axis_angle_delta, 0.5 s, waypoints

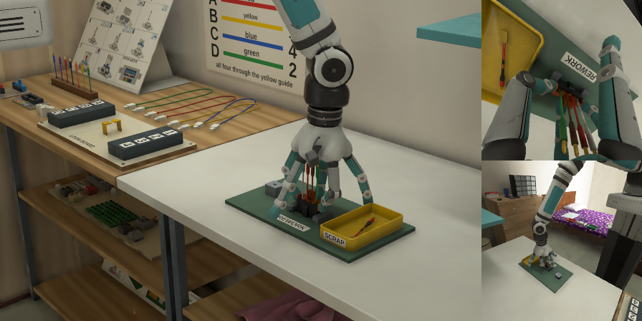R 577 -173 38, -7 5 -100, 9 100 4, 33, tips 0 -26 142, 96 -31 143, 19 37 147, -5 4 135, -89 -29 145. Camera -44 -1204 591, 39 85 -37, 90 -43 -4

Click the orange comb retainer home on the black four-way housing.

position: 0.1 0.2 0.3; rotation: 0.48 -0.87 -0.12 0.2; gripper: 1.9; thumb: 0.0 2.9 -2.0; index: 0.4 -0.1 -0.3; middle: -2.1 -3.9 -2.1; ring: 0.3 -0.3 -0.3; little: 0.0 0.0 0.0
